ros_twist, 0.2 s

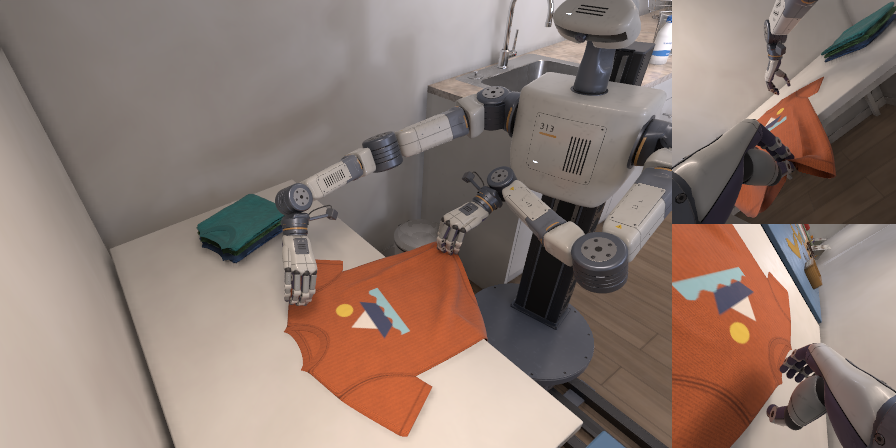R 774 -309 840, 35 -8 -93, 36 93 5, 50, tips 15 14 124, 21 80 126, 4 78 125, -12 79 122, -27 81 109. L 392 -151 822, 35 -11 -93, -89 27 -37, 0, tips 16 -42 125, 22 -54 127, 6 -52 126, -12 -47 122, -28 -49 109. Base. Camera 1179 300 1567, -54 -60 -59, -70 71 -8

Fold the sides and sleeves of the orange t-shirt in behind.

right_twist: {linear: {x: 0.012, y: 0.006, z: -0.082}, angular: {x: -0.04, y: -0.05, z: 0.03}}
right_gripper: {position: 0.037}
right_thumb: {thumb_x: 0.003, thumb_y: 0.061, thumb_z: -0.013}
right_index: {index_x: 0.000, index_y: -0.027, index_z: -0.005}
right_middle: {middle_x: 0.000, middle_y: -0.013, middle_z: -0.005}
right_ring: {ring_x: 0.000, ring_y: -0.010, ring_z: 0.000}
right_little: {little_x: 0.000, little_y: -0.016, little_z: 0.000}
left_twist: {linear: {x: 0.000, y: 0.000, z: 0.000}, angular: {x: 0.00, y: 0.00, z: 0.00}}
left_gripper: {position: 0.000}
left_thumb: {thumb_x: 0.000, thumb_y: 0.000, thumb_z: 0.000}
left_index: {index_x: 0.000, index_y: 0.000, index_z: 0.000}
left_middle: {middle_x: 0.000, middle_y: 0.000, middle_z: 0.000}
left_ring: {ring_x: 0.000, ring_y: 0.000, ring_z: 0.000}
left_little: {little_x: 0.000, little_y: 0.000, little_z: 0.000}
cmd_vel: {linear: {x: 0.000, y: 0.000}, angular: {z: 0.00}}
